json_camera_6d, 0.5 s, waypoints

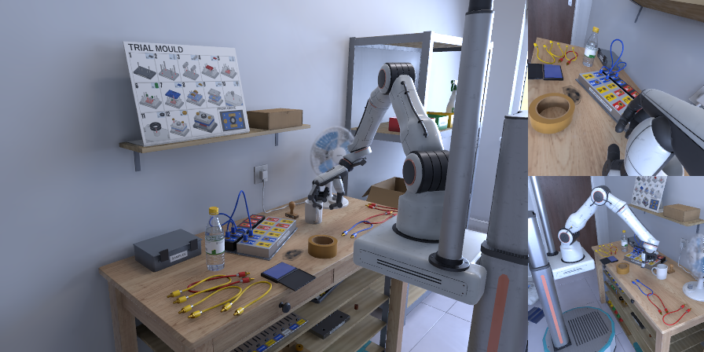R 253 140 1607, -5 100 4, -100 -4 -4, 13, tips 24 42 155, 25 91 157, 9 62 106, -14 57 94, -30 55 85. Base. Camera 641, 0 -97 -25
{"arm": {"position": [0.253, 0.140, 1.607], "rotation": [0.042, 0.039, -0.998, -0.998, -0.044, -0.044], "gripper": 0.013, "thumb": [0.024, 0.042, 0.155], "index": [0.025, 0.091, 0.157], "middle": [0.009, 0.062, 0.106], "ring": [-0.014, 0.057, 0.094], "little": [-0.030, 0.055, 0.085]}, "base": [0.000, 0.000, 0.000]}

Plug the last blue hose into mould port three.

{"arm": {"position": [0.327, 0.176, 1.622], "rotation": [-0.482, -0.151, -0.863, -0.875, 0.028, 0.483], "gripper": 0.013, "thumb": [0.024, 0.042, 0.155], "index": [0.024, 0.091, 0.157], "middle": [0.009, 0.062, 0.106], "ring": [-0.014, 0.057, 0.094], "little": [-0.030, 0.055, 0.085]}, "base": [0.000, 0.000, 0.000]}
